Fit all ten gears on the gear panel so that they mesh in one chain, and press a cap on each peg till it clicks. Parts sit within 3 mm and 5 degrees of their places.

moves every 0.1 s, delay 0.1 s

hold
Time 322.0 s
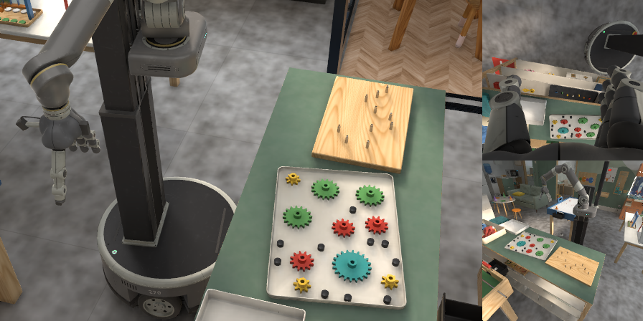C542 R396754523500600500513500599152t500408676i530590678m500590678r470590678e437649605

R501500500
hold
B500500499
B500500498
R501500500 B500500497
R502500500 B500500497
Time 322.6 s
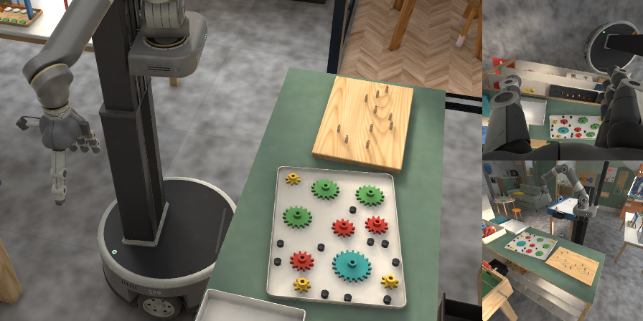C542 R396754523500600500513500599152t500408676i530590678m500590678r470590678e437649605

R503500500500499500500 B500500496
R503499499 B500500496
R503499499 B500500495
R504500499500499500500 B500500495
R504500500 B500500494
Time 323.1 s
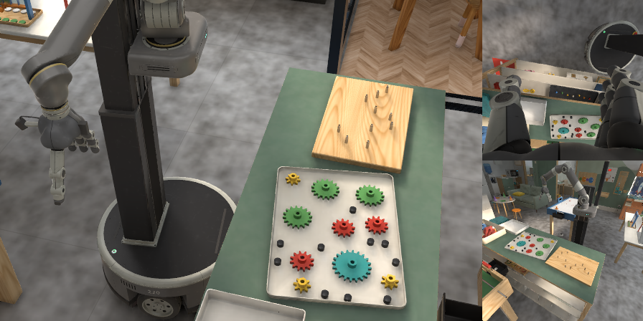C542 R395754523500600500514500599152t500408676i530590678m500590678r470590678e436649605

R505500499500499500500 B500500494
R505500499500499500500 B500500493
R506500499500499500500 B500500493
R507500499500499500500 B500500492
R508499499500498500500 B500500491
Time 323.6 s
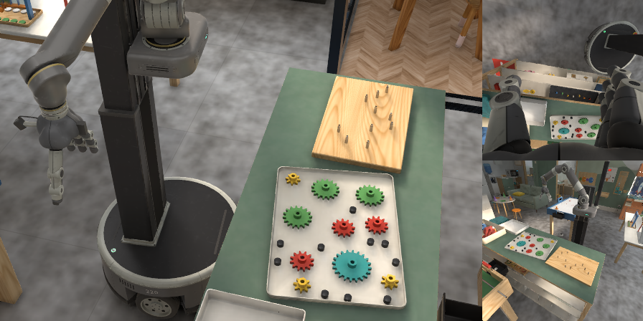C542 R395755523500600500514500599152t500408676i530590678m500590678r470590678e436649605

R508499498 B500500491
R508500498500498500500 B500500491
R509500498 B500500490
R510500499500498500500 B500500489
R511500499500498500500 B500500489
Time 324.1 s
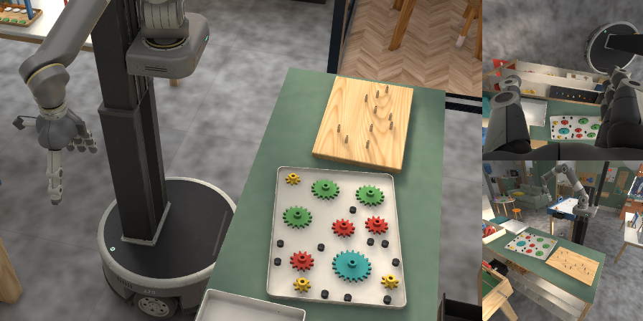C542 R394754523500600500515500599152t500408676i530590678m500590678r470590678e436649605

R511500498500498500500 B500500489
R511500498500498500500 B500500488
R511500498500498500500 B500500487
R512500498500498500500 B500500487
R513500497500497500500 B500500487
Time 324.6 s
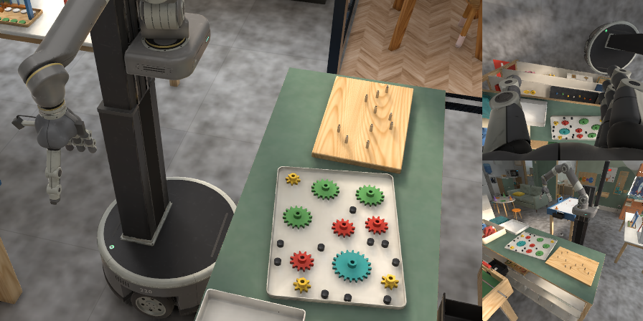C542 R393754523500600500515500599152t500408676i530590678m500590678r470590678e435648605

R514500497500497500500 B500500486
R513500497500498500500 B500500485
R514500497500497500500 B500500485
R515500497500497499500 B500500485
R516499497500497499500 B500500484
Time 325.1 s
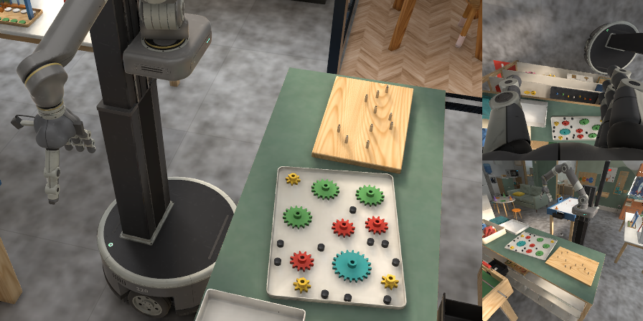C542 R393755523500600500515500599152t500408676i530590678m500590678r470590678e434648605

R515499497500497500500e502498502 B500500484
R516500497500497500500 B500500483
R516500497500497500500 B500500483
R517500496500497500500 B500500483
R518500496500496500500 B500500482
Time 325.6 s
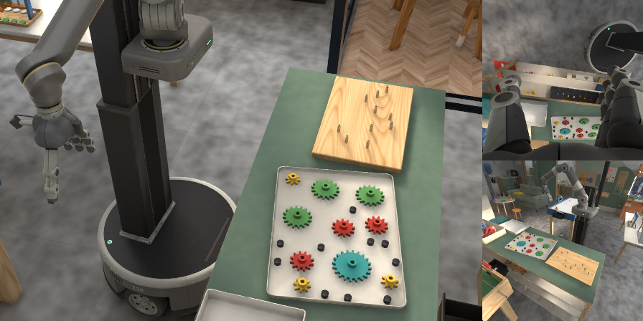C542 R392754523500600500516500599152t500408676i530590678m500590678r470590678e433647605

R518500497500496500500 B500500481
R517500497500497500500 B500500481
R518499496500497500500 B500500481
R520499496500496500500 B500500481
R520500496500496500500 B500500480
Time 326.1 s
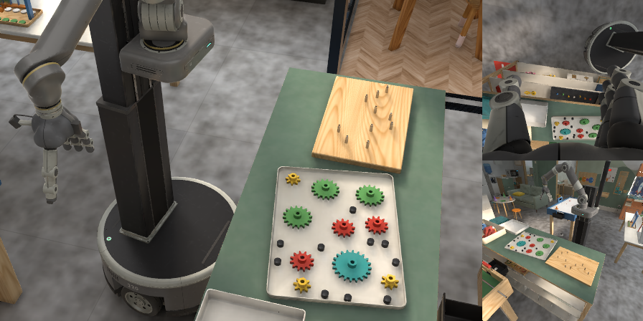C542 R392754523500600500516500599152t500408676i530590678m500590678r470590678e432646605

R520500496500496500500 B500500480
R520500496500496500500 B500500480
R521500496500496500500 B500500479
R521500496500496500500 B500500478
R520500495500496500500e503499502 B500500478
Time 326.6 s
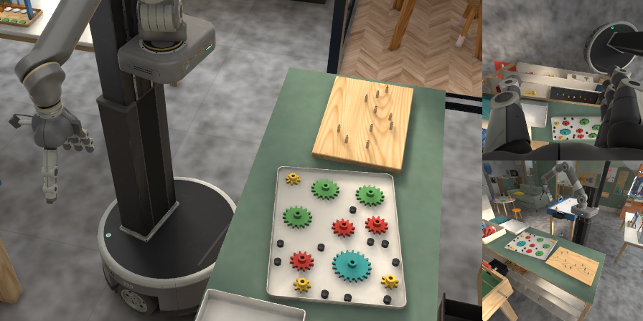C542 R391754524499600500516500599152t500408676i530590678m500590678r470590678e431645605

R521500495500496499500 B500500479
R522500495500496499500 B500500478
R523500495500495500500 B500500478
R522500495500496500500 B500500478
R522499495500496500500 B500500477
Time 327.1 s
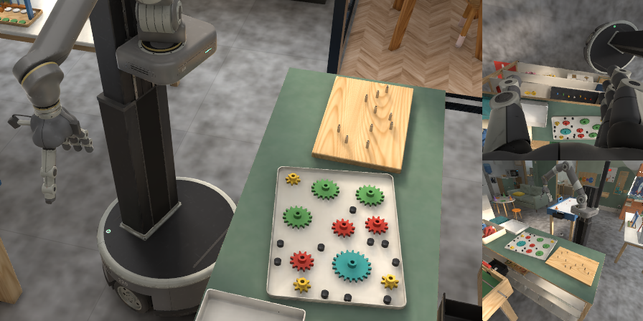C542 R391755524500600500516500599152t500408676i530590678m500590678r470590678e429645605

R522500496500495500500 B500500476
R524500495500495500500 B500500477
R524500495500496500500 B500500477
R525500495500496500500 B500500476
R523500495500495500500 B500500476
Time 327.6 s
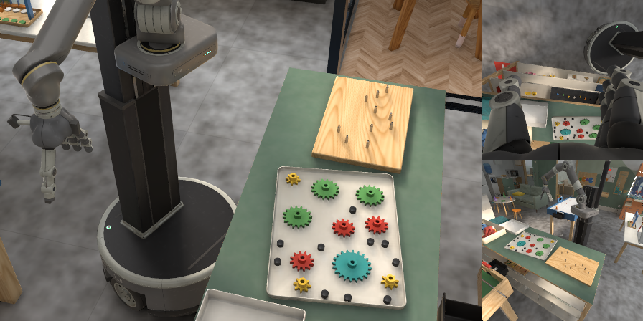C542 R390755524500600500517500599152t500408676i530590678m500590678r470590678e428644605

R524499495500495500500 B500500476
R524499495500495500500 B500500476
R524500495500495500500 B500500475
R524500495500495499500 B500500475
R525500494500496499500 B500500475
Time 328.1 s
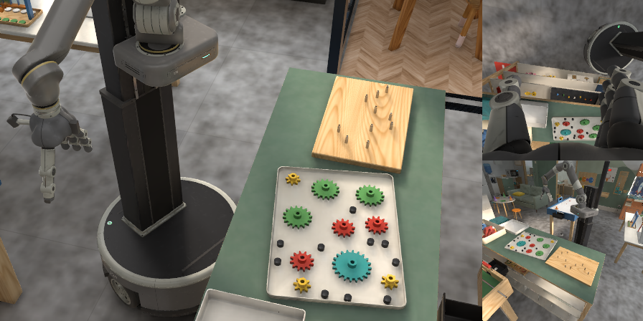C542 R390754524500600500517500599152t500408676i530590678m500590678r470590678e426643606

R526500494500495500500e505498501 B500500475
R526500494500495500500 B500500475
R525500495500495500500 B500500475
R525500495500495500500 B500500475
R526500494500495500500 B500500475
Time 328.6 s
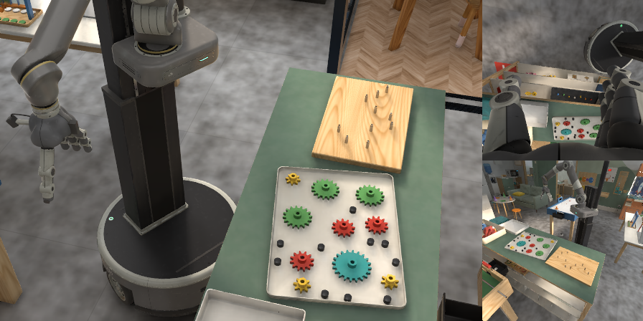C542 R390755524500600500517500599152t500408676i530590678m500590678r470590678e424642606

R526500494500495500500 B500500475
R525500494500495500500 B500500475
R525499495500495500500 B500500475
R526500495500495500500 B500500475
R526500495500495500500 B500500474
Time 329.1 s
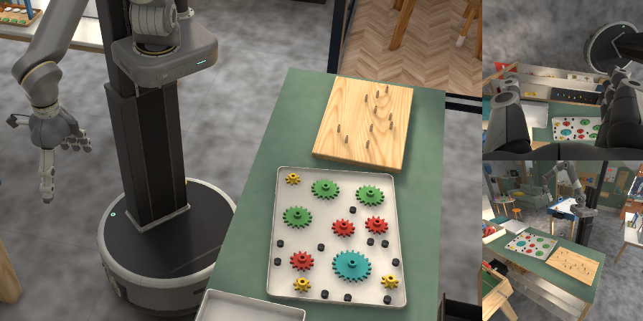C542 R390754524500600500517500599152t500408676i530590678m500590678r470590678e423641606

R525500494500495499500 B500500474
R525500494500495499500 B500500475
R526500494500495500500 B500500475
R527500494500495500500 B500500475
R526500494500495500500 B500500475
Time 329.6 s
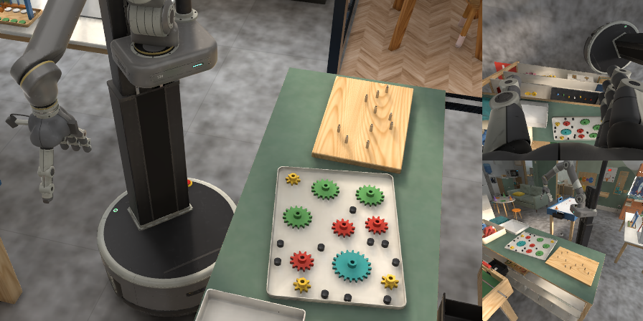C542 R390754524500600500517500598152t500408676i530590678m500590678r470590678e421641607

R525500494500495500500 B500500475
R525500495500495500500e504499501 B500500474
R526500495500495500500 B500500475
R525499495500495500500 B500500475
R526499494500495500500 B500500475
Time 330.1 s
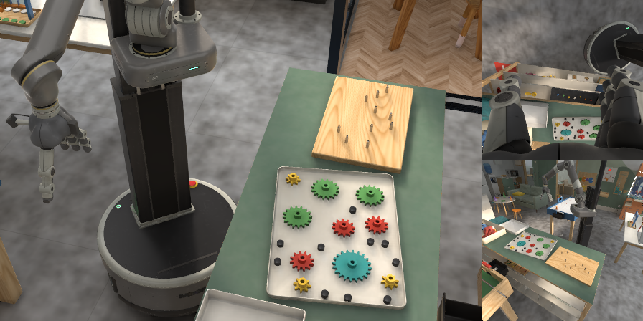C542 R390755524500600500517500598152t500408676i530590678m500590678r470590678e419640607

R525500494500495500500 B500500475
R525500494500495499500 B500500476
R525500494500495499500 B500500476
R525500495500495500500 B500500476
R525500495500495500500 B500500476
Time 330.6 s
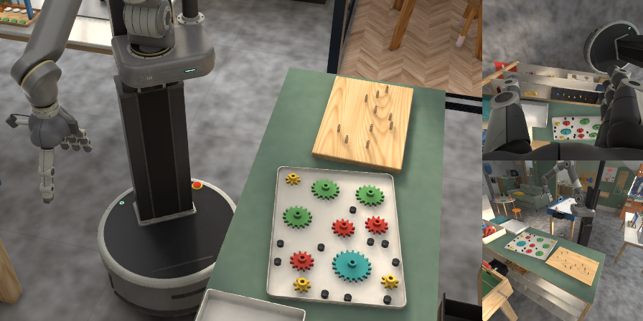C542 R390754524500600500517500599152t500408676i530590678m500590678r470590678e417640607

R524500495500495500500 B500500476
R524500494500496500500 B500500476
R524500494500496500500 B500500476
R525500495500495500500 B500500477
R524500495500495500500 B500500477
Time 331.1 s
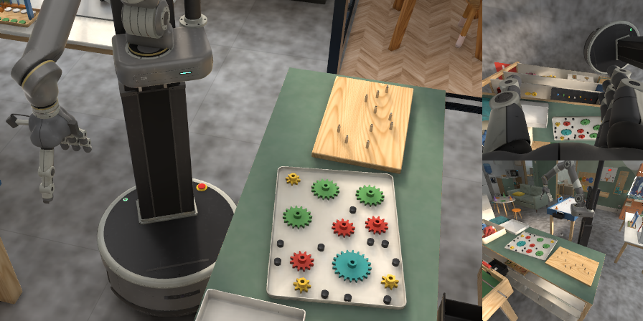C542 R390755524500600500518500598152t500408676i530590678m500590678r470590678e416640608

R524500495500495500500 B500500477
R523500495500496500500 B500500478
R524500495500496499500e503500500 B500500478
R523500495500495499500e502500500 B500500478
R521500495500495500500e504499499 B500500478
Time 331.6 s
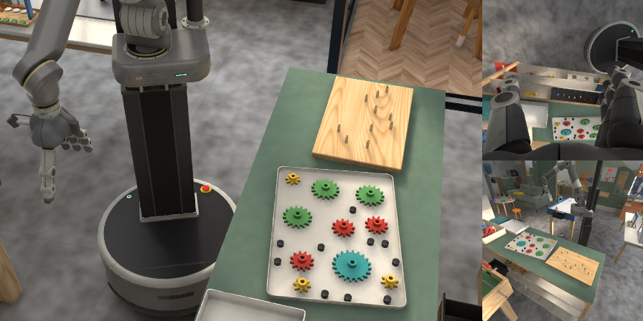C542 R390754524500600500517500599152t500408676i530590678m500590678r470590678e413640608

R522500495500496500500 B500500479
R523500495500496500500 B500500479
R522500495500496500500 B500500480
R521500496500496500500 B500500480
R521500496500496500500 B500500480
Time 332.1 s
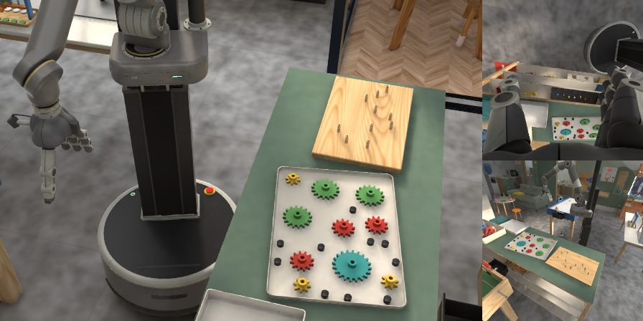C542 R391755524500600500517500599152t500408676i530590678m500590678r470590678e412639608

R521499495500496500500 B500500480
R520499495500496500500 B500500481
R519500496500496500500 B500500481
R519500496500496500500 B500500481
R519500496500496500500 B500500482
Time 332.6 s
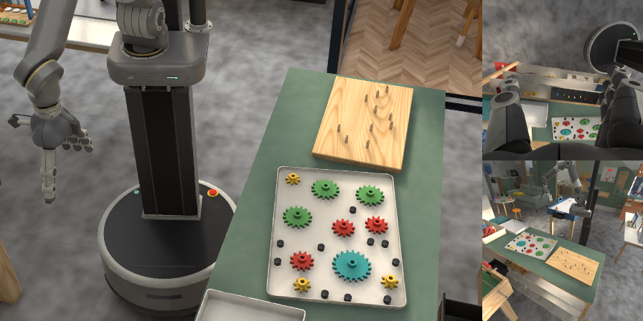C542 R391754524499600500517500599152t500408676i530590678m500590678r470590678e411639609

R520500496500496499500 B500500483
R519500496500496499500 B500500483
R517500496500497500500 B500500483
R517500496500497500500 B500500483
R517500496500497500500 B500500484
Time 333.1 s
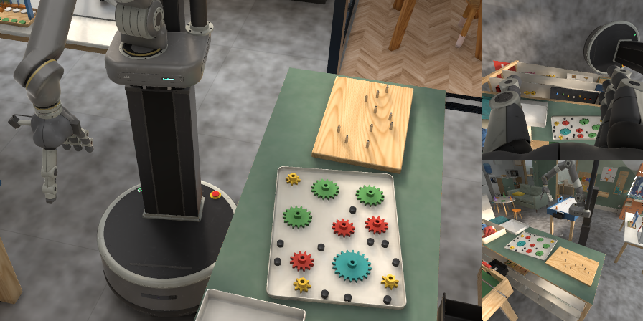C542 R391754524500600500516500599152t500408676i530590678m500590678r470590678e410639609

R517500496500497500500 B500500485
R517500496500497500500 B500500485
R516500497500497500500 B500500485
R515500497500497500500 B500500486
R515499497500497500500e500500501 B500500486
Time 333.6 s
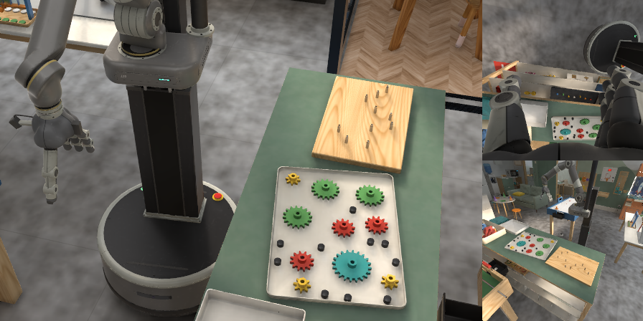C542 R392755524500600500516500599152t500408676i530590678m500590678r470590678e409639609

R515499497500497500500 B500500487
R513500497500497500500 B500500487
R514500497500497499500 B500500488
R513500497500497500500 B500500488
R512500497500498500500 B500500489
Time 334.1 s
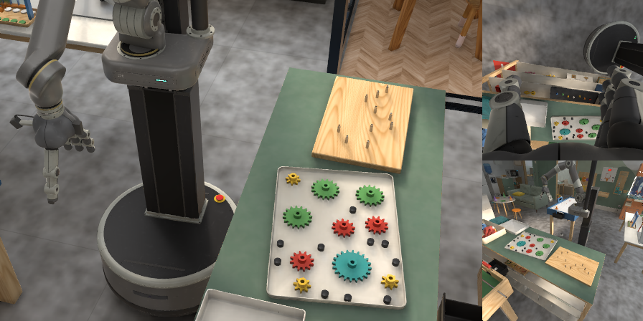C542 R392754523500600500516500599152t500408676i530590678m500590678r470590678e407639609

R512500498500498500500 B500500489
R511500498500498500500 B500500490
R511500498499498500500 B500500490
R511500497499498500500 B500500491
R510500498500498500500 B500500492
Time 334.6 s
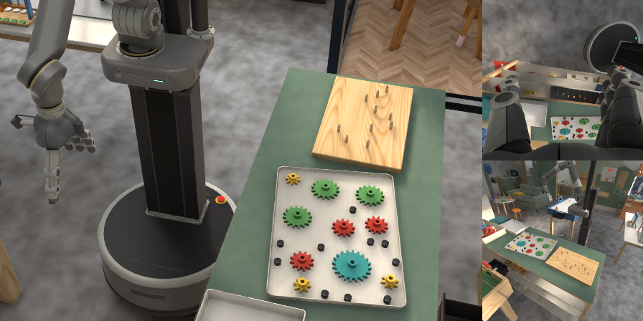C542 R393754523500600500516500599152t500408676i530590678m500590678r470590678e407639610

R510500498500498500500 B500500492
R508500498500498500500 B500500492
R507499498500498500500 B500500493
R508500498 B500500494
R508500499500499500500 B500500494
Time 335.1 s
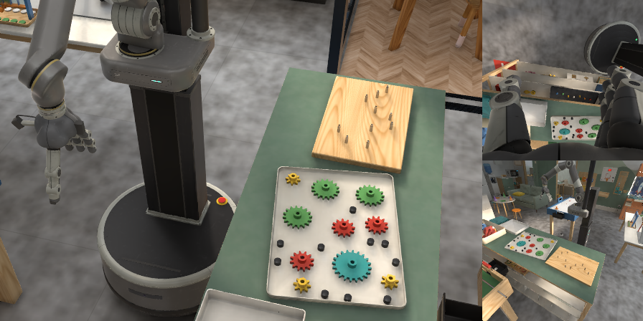C542 R393754523500600500515500599152t500408676i530590678m500590678r470590678e407639610

R507500499500498500500 B500500495
R505500499 B500500495
R505500499 B500500496
R505500499500499500500 B500500496
R504500499 B500500497
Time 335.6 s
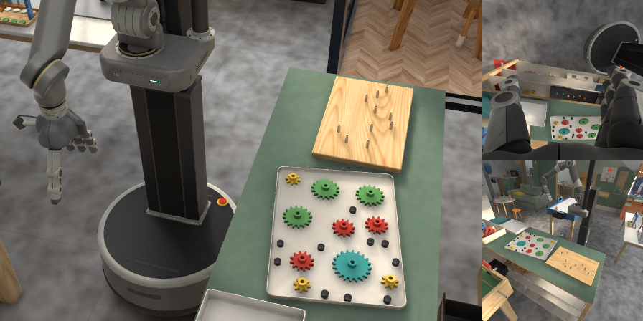C542 R394754523500600500515500599152t500408676i530590678m500590678r470590678e406639610

R503500499 B500500497
R503500499
R503500500500499499500
R503500500 B500500499
R502500500
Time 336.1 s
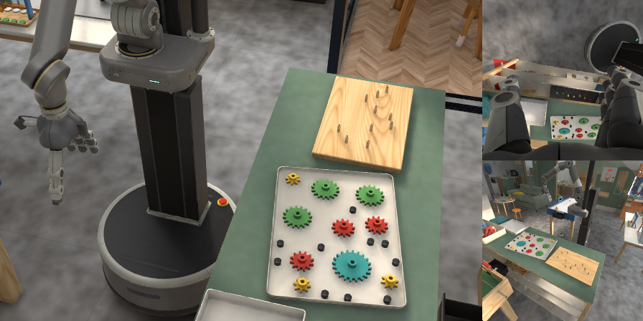C542 R395755523500600500514500599152t500408676i530590678m500590678r470590678e406639610

hold
R501500500
hold
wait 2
B502500506
B508500520
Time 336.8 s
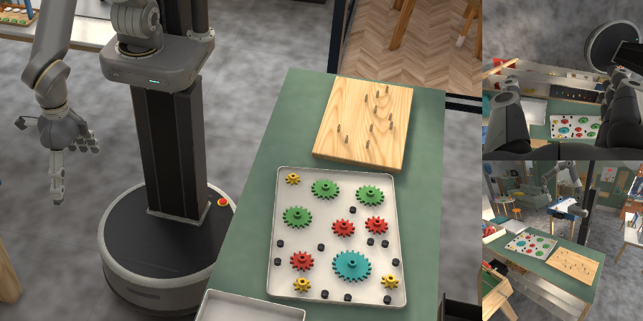C542 R395755523500600500514500599152t500408676i530590678m500590678r470590678e407639609

R501500499 B515500537
R502501498 B520501551
B524501561
B526502565
R500500500 B525502564
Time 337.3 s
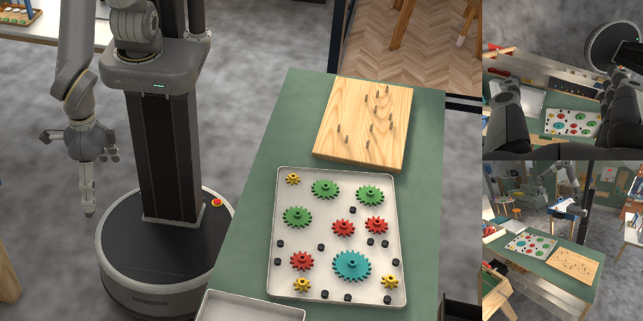C542 R419755510501600500497500600152t500408676i530590678m500590678r470590678e416639596

B523501556
B519501545
B512501532
R499499501 B505500515
R498499501 B501500506
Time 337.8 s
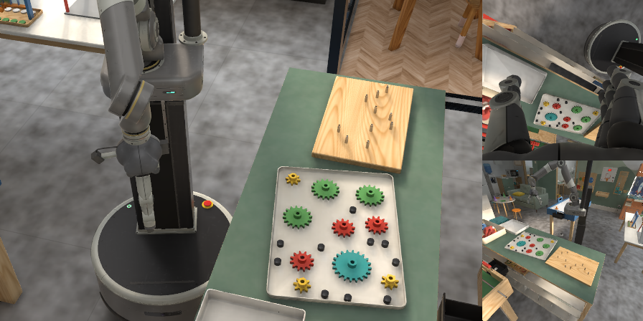C542 R445755501500600500479500598152t500408676i530590678m500590678r470590678e426639587

B501500510
B502500521
R502500500 B503500531
B504500539
B505500547
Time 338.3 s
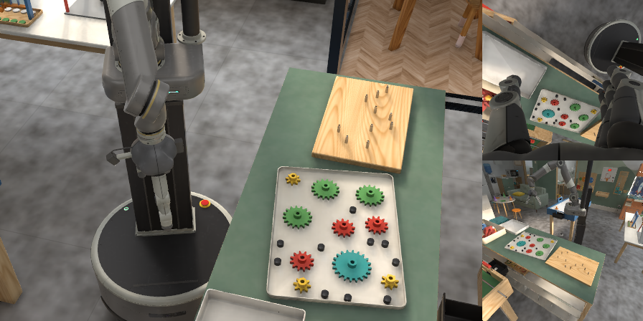C542 R456755502501600500472500596152t500408676i530590678m500590678r470590678e431639586

B505500555
R501500500 B506501561
R502500501 B507501566
B507501571
B507501575
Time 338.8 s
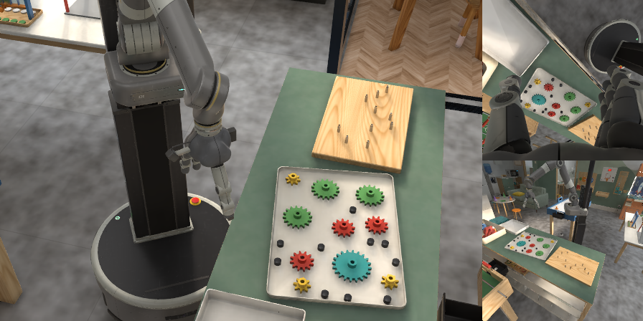C542 R489755510501600500451500587152t500408676i530590678m500590678r470590678e447639586

B507501578
B508501579
B508501580
B508501580
B507501578
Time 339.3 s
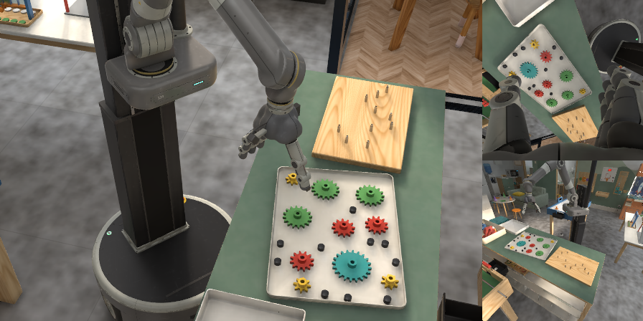C542 R529755532500600500427500569152t500408676i530590678m500590678r470590678e466639592

B507501575
B507501572
B507501567
B506501561
B505501554
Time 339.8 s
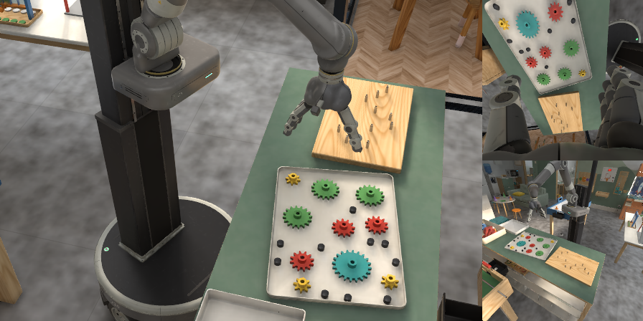C542 R558755561500600500411500546152t500408676i530590678m500590678r470590678e481639601

B504501547
R499500499 B503501540
B503501532
B502501523
R500500499 B501501513
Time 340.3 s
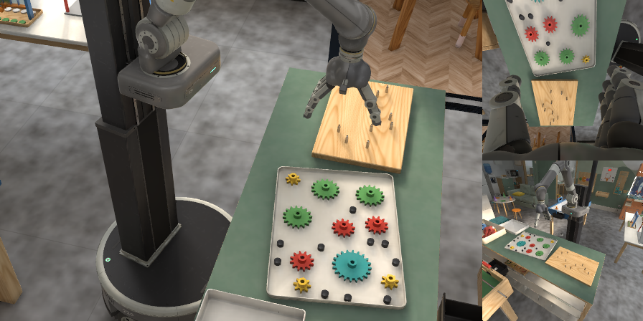C542 R570755581500600500405500532152t500408676i530590678m500590678r470590678e487639607

R499500498
hold
hold
hold
B500500500
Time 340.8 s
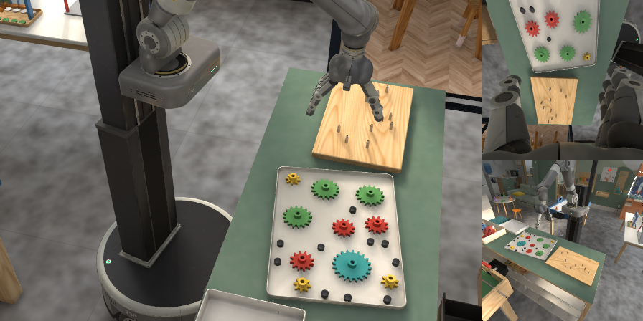C542 R571755582500600500405500530152t500408676i530590678m500590678r470590678e487639608

R500503500e500503500
R500510500e500510500
R500518500e500517500
R500524500e501521500
R500525500e502522499
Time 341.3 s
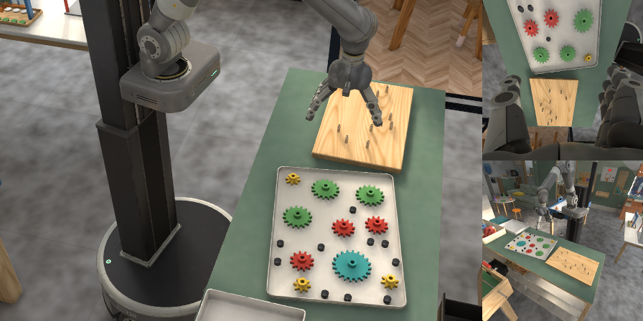C542 R571762582500600500405500530152t500408676i530590678m500590678r470590678e488646608

R500522500e500521499
R500520500e500520500
R500519500e500519501
R500514500e498518501
Re497511501
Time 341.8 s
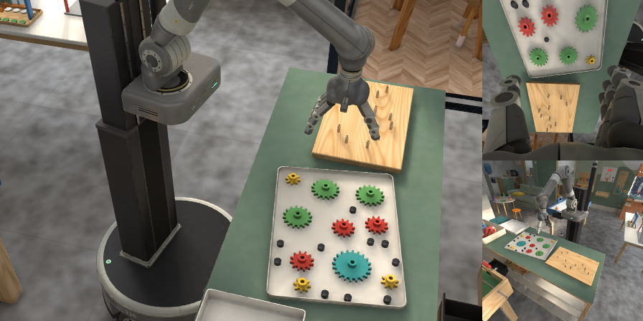C542 R571773582500600500405500530152t500408676i530590678m500590678r470590678e488657607

hold
hold
hold
hold
hold
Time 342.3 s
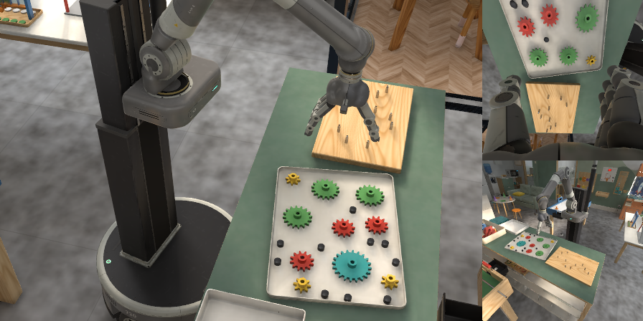C542 R571773582500600500405500530152t500408676i530590678m500590678r470590678e487658608

Ri500506497r500506497
R500501500i500517492r500517492
Ri500522488r500522488
Ri500523487r500523487
Ri500518488r500518488
Ri500514489r500514489
